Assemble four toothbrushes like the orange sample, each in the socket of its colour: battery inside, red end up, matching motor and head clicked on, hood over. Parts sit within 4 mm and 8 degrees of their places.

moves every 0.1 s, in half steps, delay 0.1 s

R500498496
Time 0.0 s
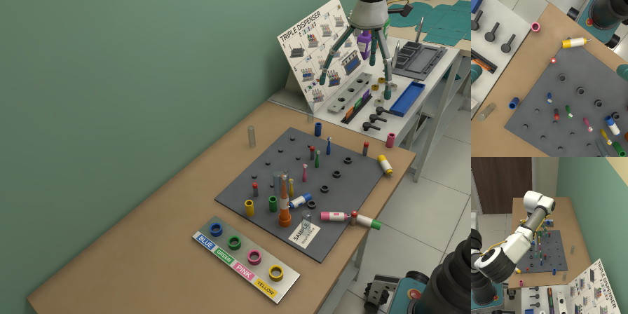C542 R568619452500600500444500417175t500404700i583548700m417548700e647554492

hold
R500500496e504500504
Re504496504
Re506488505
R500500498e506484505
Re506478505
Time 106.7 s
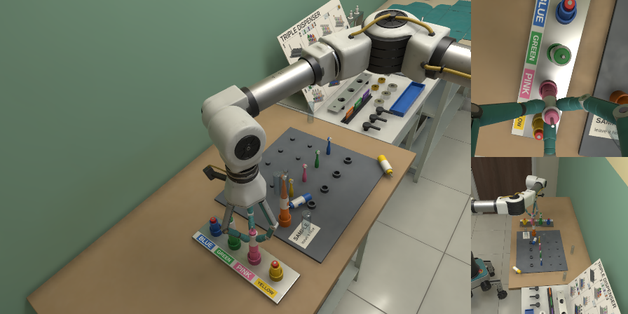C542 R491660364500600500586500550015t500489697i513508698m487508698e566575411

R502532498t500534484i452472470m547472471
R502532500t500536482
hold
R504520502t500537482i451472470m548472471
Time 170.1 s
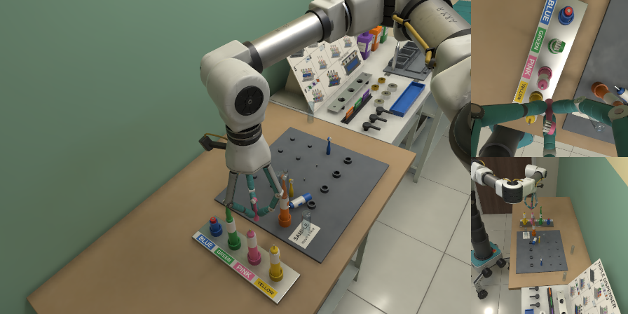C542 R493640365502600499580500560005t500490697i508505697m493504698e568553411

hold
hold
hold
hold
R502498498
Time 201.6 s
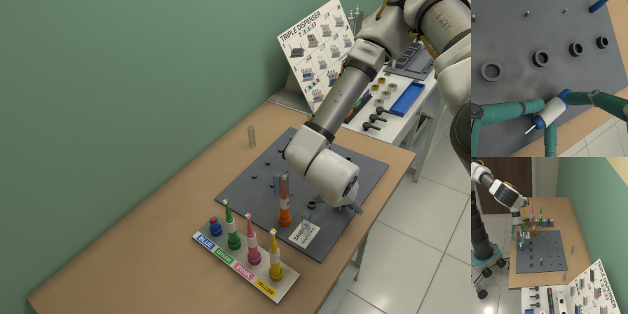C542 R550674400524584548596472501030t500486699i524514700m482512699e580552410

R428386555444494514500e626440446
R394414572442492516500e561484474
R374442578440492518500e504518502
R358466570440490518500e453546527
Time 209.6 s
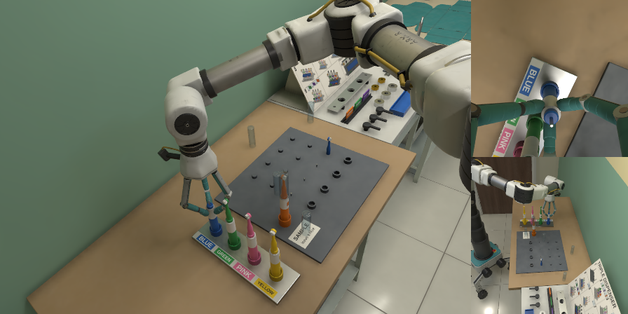C542 R466660386500600500575500566014t500488697i513508698m489507698e548564410

hold
R502496498500504500500t500529487i462477479m538478479
Rt500510497i486492495m514492495
R502498498500504500500t500499500i500500501m500500501
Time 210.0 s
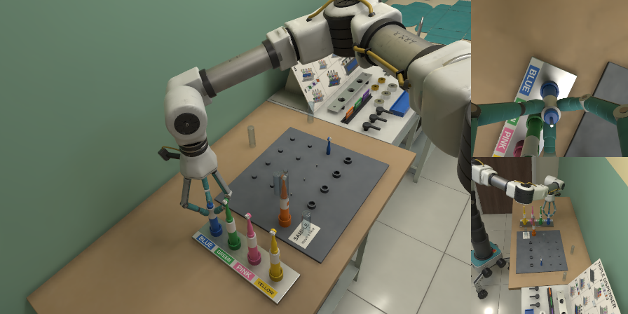C542 R466660386500600500576500566015t500487697i513508698m488507698e548564410

R502498496t500499500i501501500m499500500
Rt500499500i501501500m499501500
Rt500499499i501501499m499501499
Rt500494500i505503500m494503500
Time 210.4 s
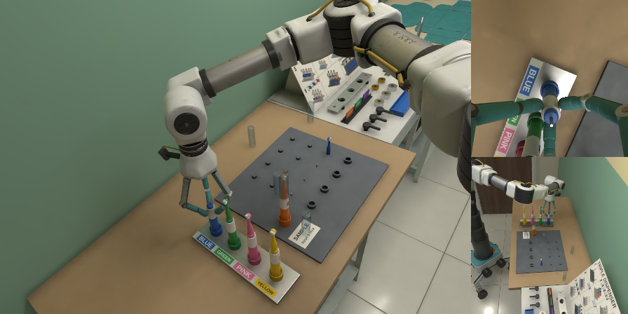C542 R466660386500600500576500565020t500485697i515510699m486508699e548564410

Rt500488501i508504500m490505500
Rt500490502i507503501m492504501
R502492498t500495502
R502470498
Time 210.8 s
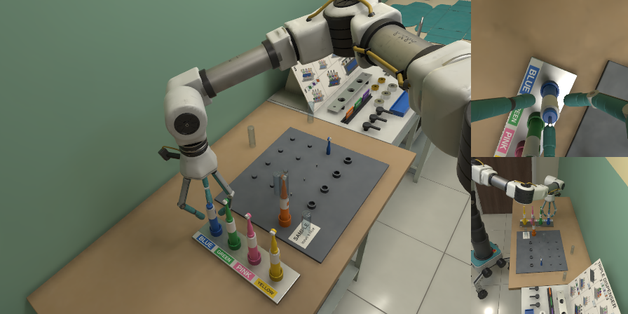C542 R466660386500600500576500565040t500473699i523514699m477513699e548564410

R504444500m499501500
R511418511
R525408529
R550430563t500499500
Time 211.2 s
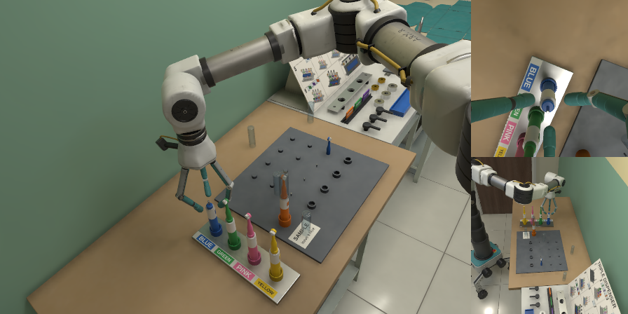C542 R466652387500600500576500565041t500473699i523514699m476514699e550563410

R573462594
R593496616
R600514621
R607524619e605488497
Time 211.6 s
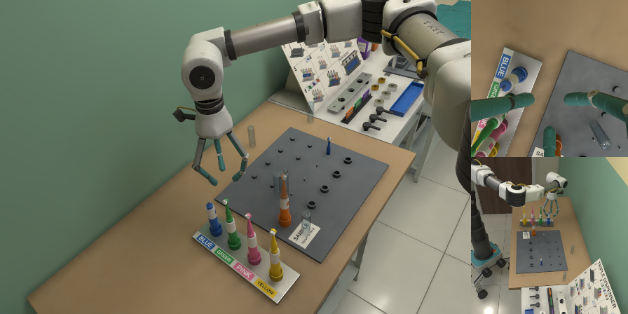C542 R478646402500600500576500565042t500472699i523514699m476514699e564560412

R611528612e599492492
R620528607
R624528601
R629528595
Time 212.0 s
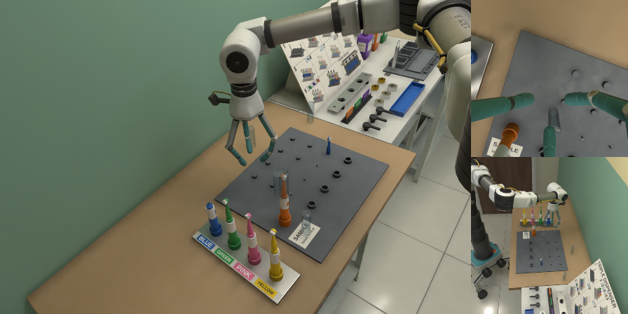C542 R496651422500600500576500565042t500472699i523514699m476514699e581558410

R632528590500498500500
R636528582e583494474
R641528579e579498472
R644528571e577502470
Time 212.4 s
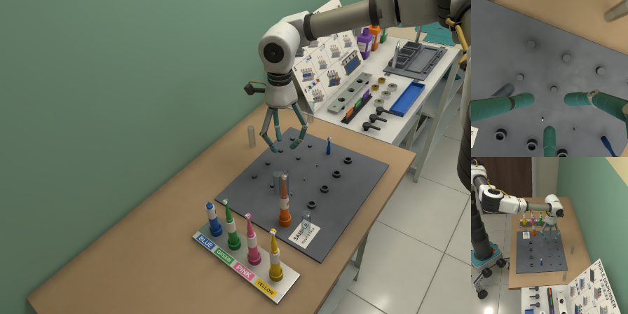C542 R517656437500600500576500565042t500472699i523514699m476514699e596555407

R642526567e567500471
R631524557e557504474
R618522548e547508477
R595516536e538510480
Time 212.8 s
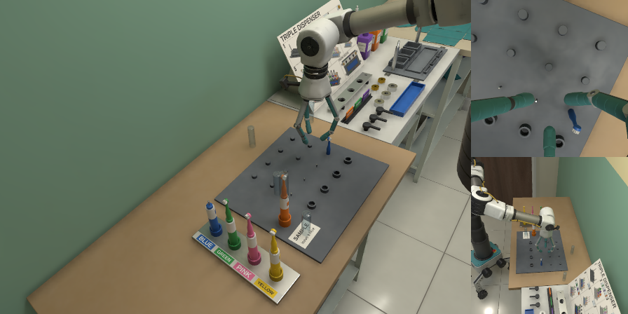C542 R540661449500600500576500565042t500472699i523514699m476514699e609555401

R574512526
R543506514
hold
R504498500
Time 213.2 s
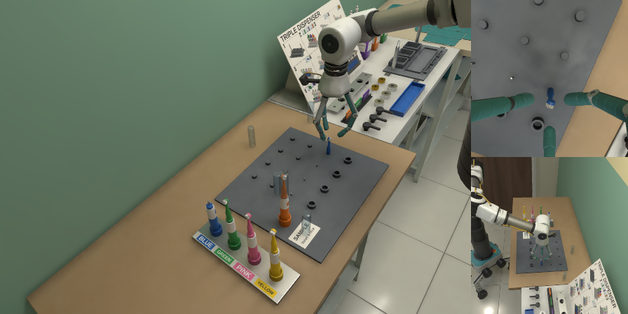C542 R552663453500600500576500565042t500472699i523514699m476514699e615555398

hold
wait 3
R494498497
hold
hold
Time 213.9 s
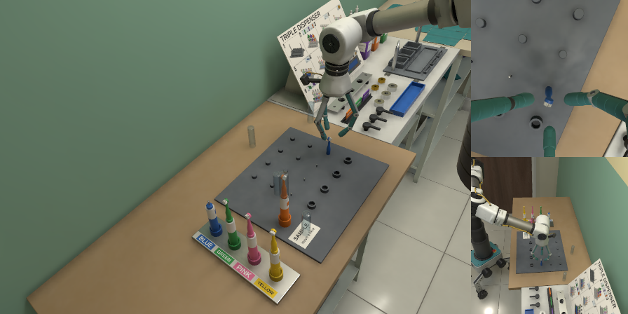C542 R552663453500600500576500565042t500472699i523514699m476514699e615555398

hold
hold
R498518496t500504500i497498500m503498500
R498538496t500505500i496497500m504498500
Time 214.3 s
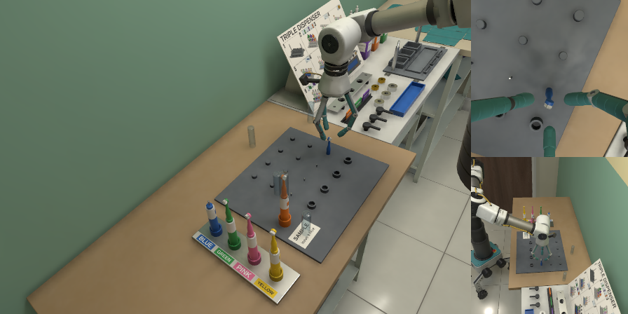C542 R552663453500600500576500565042t500472699i523514699m476514699e615555398

R498558496t500505500
R498564496t500504500i496498500m503498500
R498560496t500502500e478534514
R498550496t500509497i488494496m511493496
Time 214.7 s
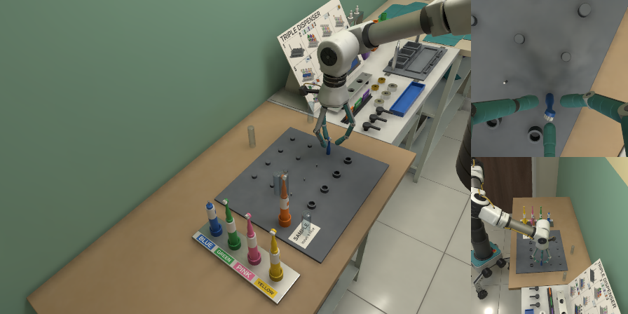C542 R552673453500600500576500565030t500479699i518510699m481511699e613558400

R498532498t500501500i499500500m501500500
Rt500507498i491495497m508495498
Rt500496501i506503502m496502502
R500498496t500497501
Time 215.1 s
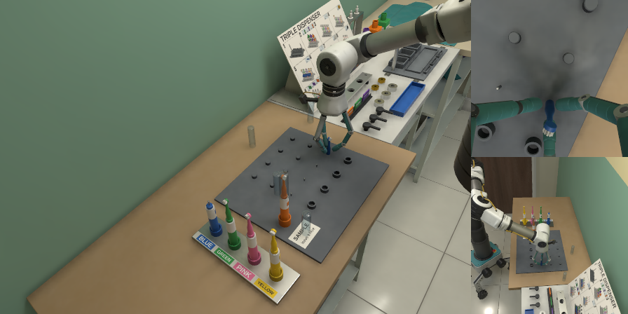C542 R552678453500600500576500565015t500485698i511507697m487507697e611561401

Rm495503502
hold
hold
Rt500502500i498499500m502499500
R500496498500502500500t500508500i493496500m507496500
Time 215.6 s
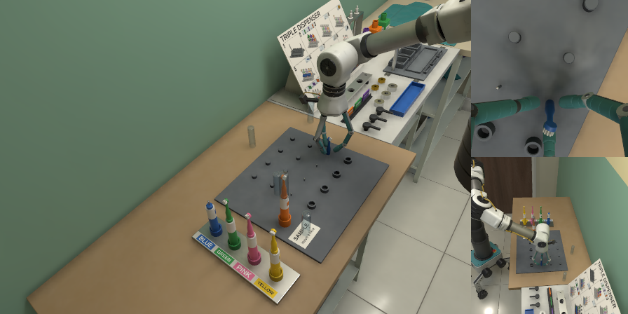C542 R552678453500600500576500565027t500480699i517510699m483510699e611561400

R500496498500504500500t500501500i498499500m503499500
Rt500509497i489493496m512493496
Rt500503500i498499500m503499500
Ri498499501m502499501
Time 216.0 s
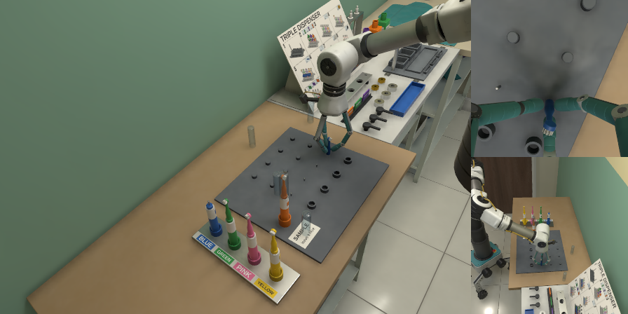C542 R552678453500600500577500564010t500488698i510505698m491505698e611561400

Rt500502500i496498499m504498499
R500496496t500510495i485491493m516490492
R500484496t500519491i475485487m526484486
R498470496
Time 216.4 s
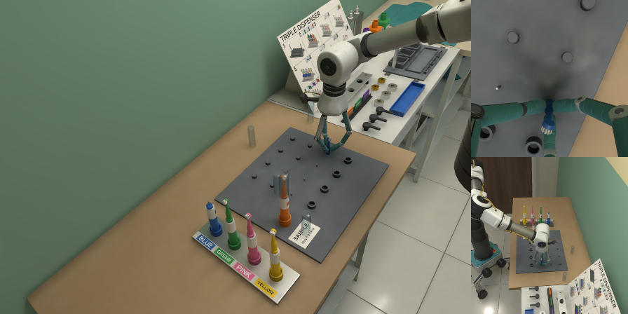C542 R552678453500600500577500564007t500489698i509505698m493505698e611561400

R493456491502504500500
R482450484500512500500
R456444461500528500500e494486503
R424440440500544500500
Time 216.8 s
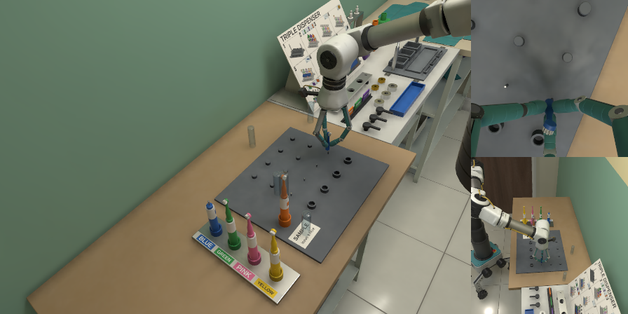C542 R550672452500600500579500561006t500490697i508505698m493505698e613558400

R396440419500556500500
R381442406500562500500e453486523
R373448401500566500500e445492527
R372450399500568500500e435500530
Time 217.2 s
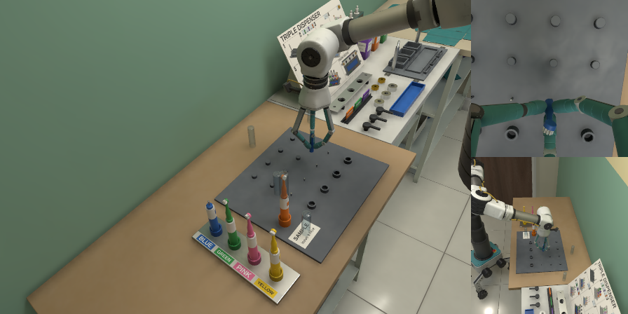C542 R534662439500600501594500534006t500490697i508505698m493505698e610554401

R372454399498568500500e422502532
R372456397498568500500i476487489e418508532
R370458398498568500500e406516533
R370460396500568500500e402520530
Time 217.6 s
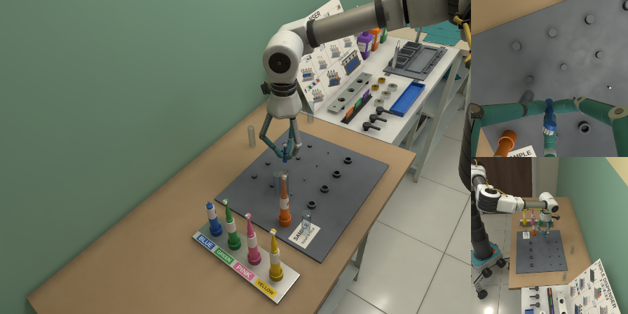C542 R513655423500600500600500496006t500490697i508505698m493505698e599554406

R370460396500568500500
R370460398500568500500
R372460397500568500500i477487489m524484487
R374462399500566502500
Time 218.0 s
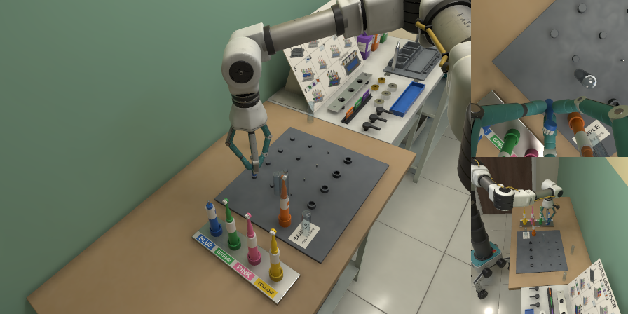C542 R491649406500600500591500459006t500490697i508505698m493505698e581557410

R383466404500562502500
R396470415500556502500
R416476431500546500500
R437480447500534500500
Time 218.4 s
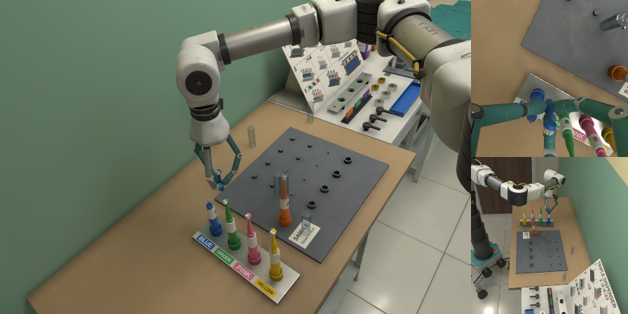C542 R472644391500600500572500431006t500490697i508505698m493504698e561560411

R465486468500520500500
R485492484500510502500
hold
hold
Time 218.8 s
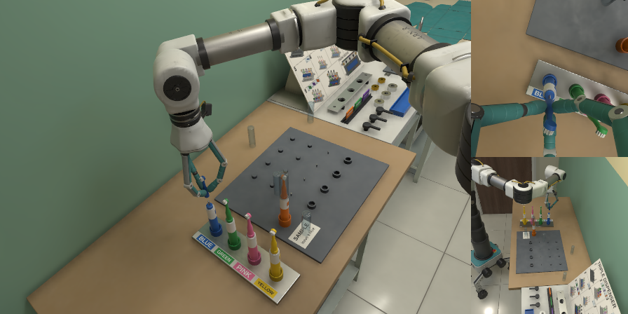C542 R465642386500600500563500422006t500490697i508505698m493504698e551562410

hold
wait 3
R506496497
hold
hold
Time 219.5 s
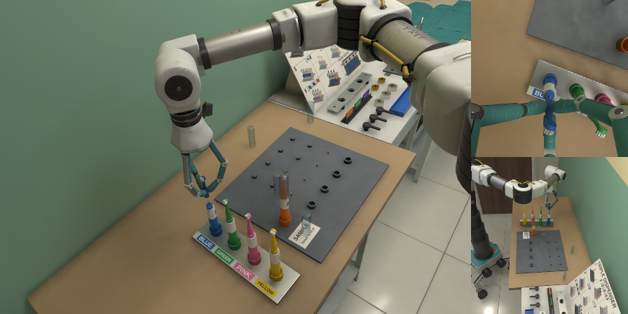C542 R466642386499600500563500422006t500490697i508505698m493504698e552562410

Ri477488490m525484486
R502498498
hold
hold
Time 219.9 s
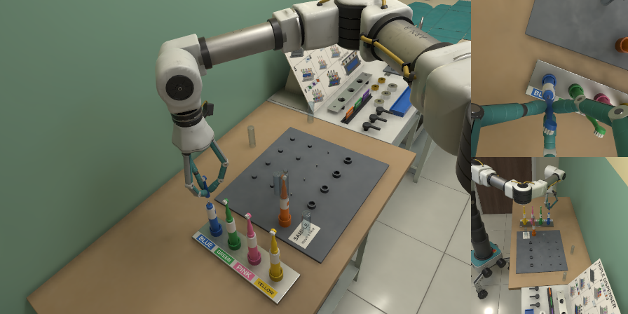C542 R466642386499600500563500422006t500490697i508505698m493504697e552562411

R502512498500500498500
R500528496
R498542496
R498544496
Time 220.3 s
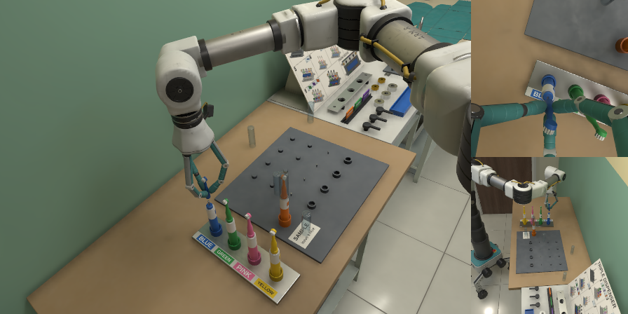C542 R466644386500600500563500422006t500490697i508505698m493504697e551562410

R502538498
R504532498
R504530498
R502532500
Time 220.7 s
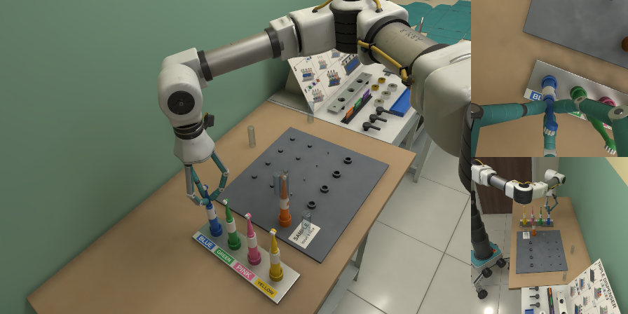C542 R466649385500600500563500422006t500490697i508505698m493504697e550563410

hold
Ri476486488m524486488
R506514503
R506506503
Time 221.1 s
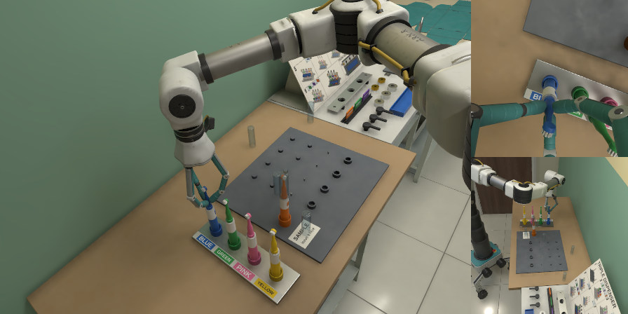C542 R465651385499600500563500422006t500489697i508505697m493504697e550563410

R504500500
R504498500
R504498498
hold
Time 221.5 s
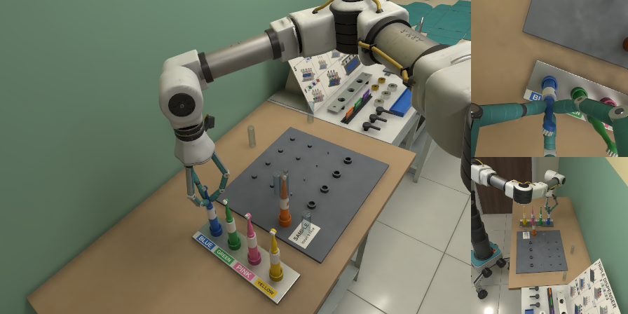C542 R466650386500600500563500422006t500490697i508505697m493504697e550563410

hold
R502496498
hold
hold
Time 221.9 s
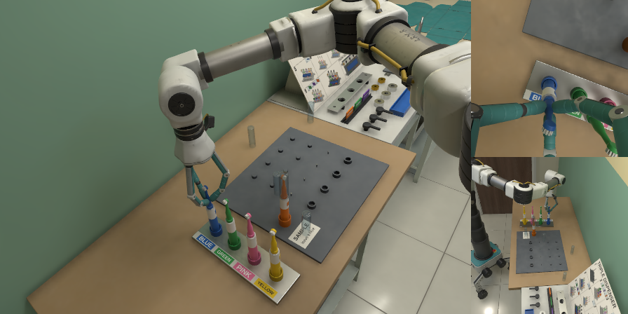C542 R466650386500600500563500422006t500490697i508505697m493504697e550563410

hold
R502500496500498500500t500515495i480488491m520488491
R502500496500496500500t500506498i491495497m509495497
Rt500499500i501500500m500501500
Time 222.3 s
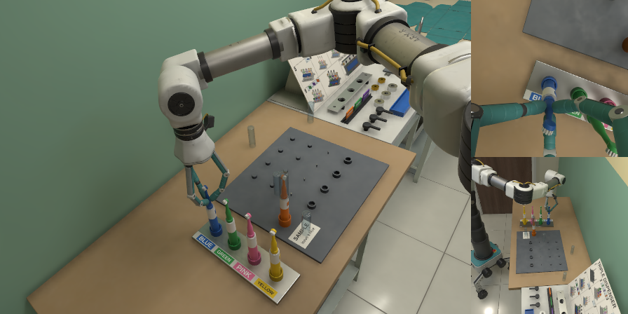C542 R466650386500600500564500423006t500489697i508505697m493504697e550563410

R502500498t500499500i501500500m499501500
Rt500499500i501501500m499501500
R502498498t500498500i501501500m499501500
R502482498t500495500i504502500m496502500
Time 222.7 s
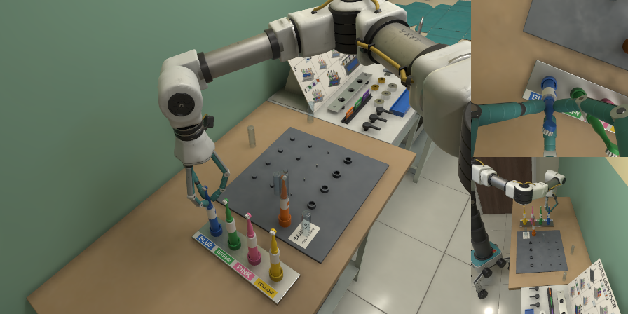C542 R466650386501600500564500424011t500487697i510506698m491506698e550563410

R502462498t500490501i509505501m491505501
R502446498t500492502m491505501
R502438496i506503501
R504432498m497501501
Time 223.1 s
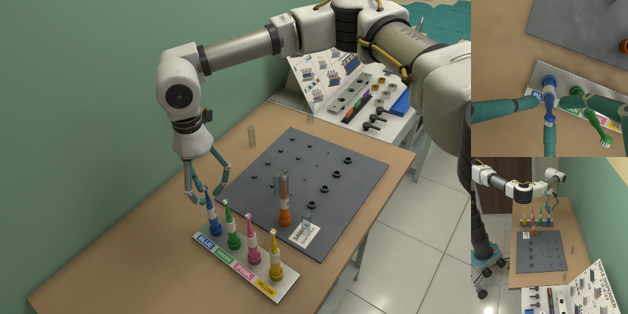C542 R466645386500600500564500424030t500477699i518511699m482511698e551563410

R505430507
R518442544
R530464585
R542498621t500499500
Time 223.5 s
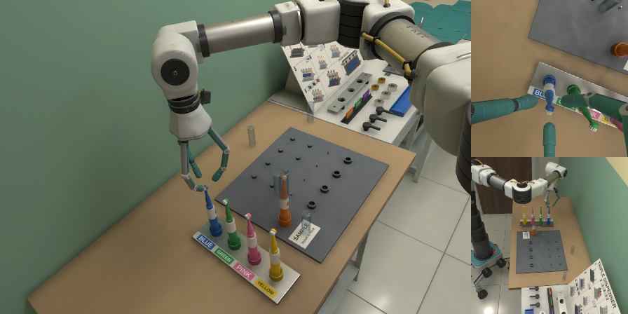C542 R467635389500600500565500424033t500477699i519511699m480511699e552561411

R548526640
R550544644
R550550646
R550552646502498500500
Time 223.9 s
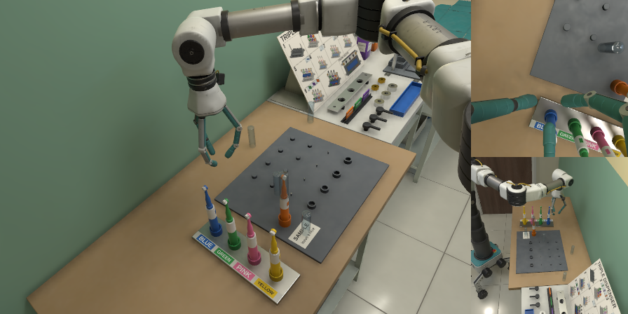C542 R474639412501600499564499424033t500476699i520511699m480511699e562559411

R549550648
R550550646
R550550646
R550550646
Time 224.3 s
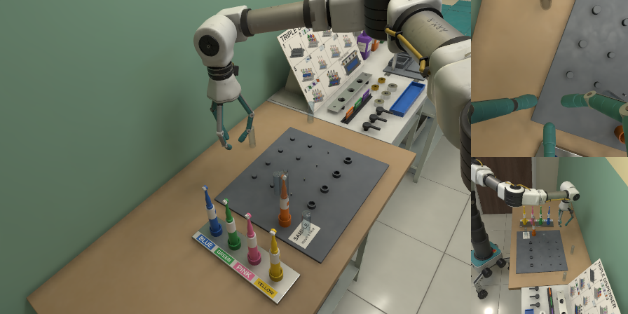C542 R481648437501600499565499424033t500476699i520511699m480511699e566559412

R548550644
R547546633
R540540619
R535530594
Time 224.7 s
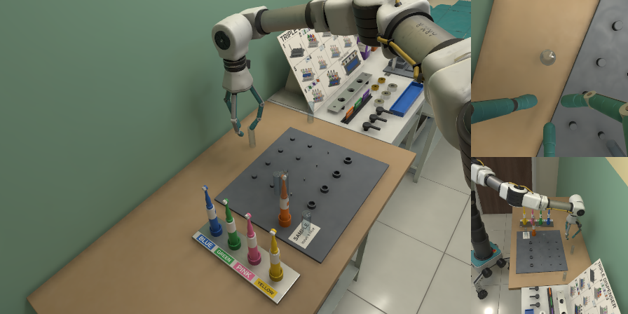C542 R489657461501600499565499424033t500476699i520511699m480511699e562561411

R525522569
R516512540
hold
hold
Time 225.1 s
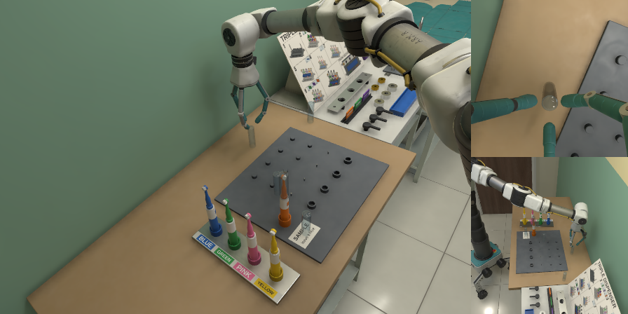C542 R492661473501600499565499424033t500476699i520511699m480511699e555565411

hold
hold
R505516492502500502500
R505536490
R505550490500498502500
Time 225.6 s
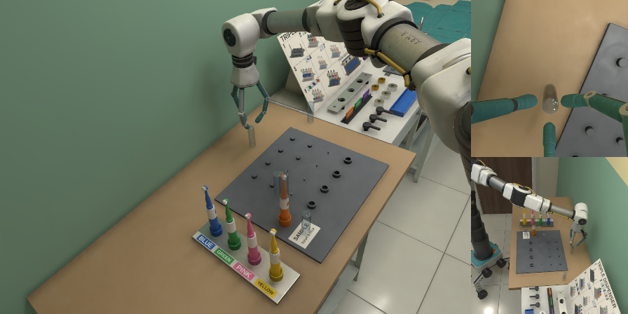C542 R492661473500600500565500424033t500476699i520511699m480511699e555565411

R503548492
R501532494
hold
R502502496
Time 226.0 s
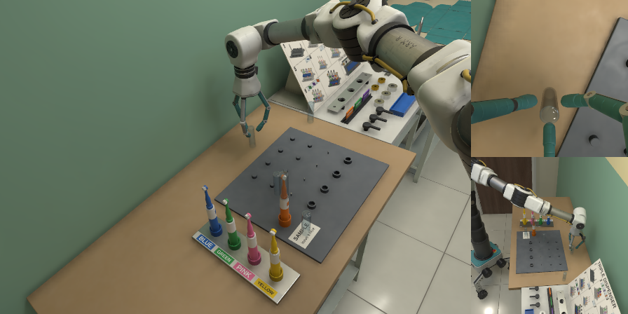C542 R493670472500600500566500425033t500476699i520511699m480511699e554567410

hold
hold
hold
R503496494500498500500t500504500i497498500m504498500
R503494494500496500500
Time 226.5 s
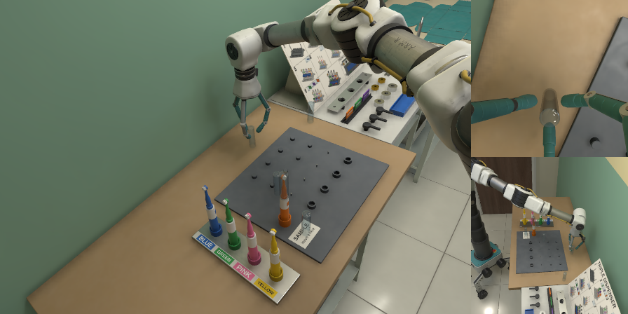C542 R493671473499600500566500425033t500476699i520511699m480511699e553568410

Rt500504500i497498500m504498500
Rt500504500i497498500m504498500
Rt500504500i497498500
R503492494t500504500i497498500
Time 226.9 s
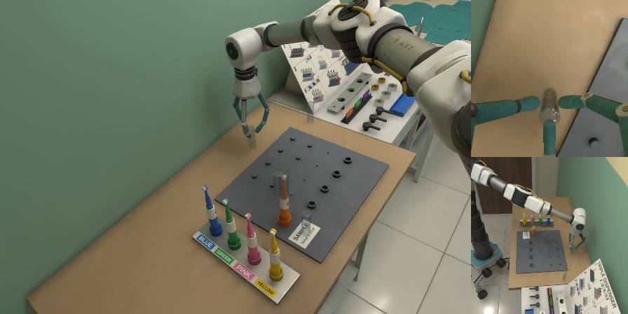C542 R493670472500600500567500426023t500481699i516509699m485509699e553568410

R498476482t500504499i494497498m506496498
R492456463t500510496i486492495m515491494
R481434426t500516494i479488491m522487490
R472422395i479488491
